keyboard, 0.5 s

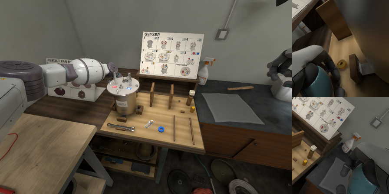R 472 211 329, -1 100 0, -1 0 100, 11, tips 24 36 133, 26 80 136, 9 54 93. L -130 564 698, 0 100 0, -99 0 -14, 11, tips 24 -36 134, 26 -80 135, 8 -55 93. Base. Head 11 40. Camera 582, 0 64 77, 100 0 0

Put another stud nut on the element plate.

L> x7 thumb 0 -6 -1 index 0 6 0
